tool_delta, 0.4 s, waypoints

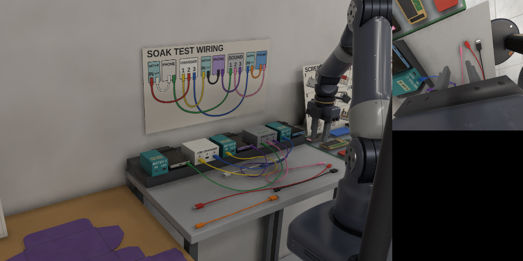R 445 482 1229, -1 100 0, 50 1 -87, 40. Base. Camera 591, 0 35 94, 100 -1 0

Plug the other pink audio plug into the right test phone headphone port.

R515517528500501525500 B500500500
